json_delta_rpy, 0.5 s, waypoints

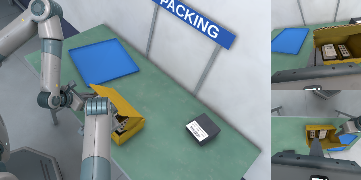R 528 -187 1023, 31 33 -89, -22 94 27, 0. L 536 18 924, 79 23 -57, 30 -95 3, 3. Base. Camera 308 -636 1827, 37 52 -77, 89 -45 12

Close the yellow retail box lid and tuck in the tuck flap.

{"right": {"position": {"x": 21.6, "y": 79.2, "z": 56.7}, "rotation": {"roll": 20.2, "pitch": 44.9, "yaw": 13.2}}, "left": {"position": {"x": 0.4, "y": 0.5, "z": -0.5}, "rotation": {"roll": -0.1, "pitch": 0.1, "yaw": 0.1}, "grip": 0.05}, "base": {"forward": 0.1, "left": -0.2, "turn_left": 0.0}}
